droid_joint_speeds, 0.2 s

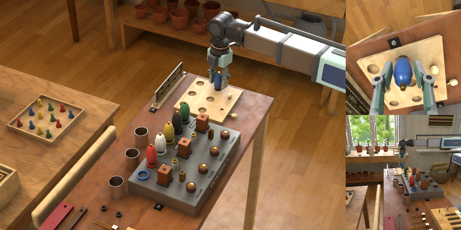R joints 10 89 103 105 0 -89 95, 706 -120 47, 0 0 -100, -97 26 0, 40. Torso joints 637. Base. Camera 132 1300 1204, 36 -67 -65, -89 -46 -1

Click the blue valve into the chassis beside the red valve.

[0.00, -0.01, 0.000, 0.000, 0.00, 0.01, 0.00, 0.58, 0.000, 0.000, 0.000, 0.00]
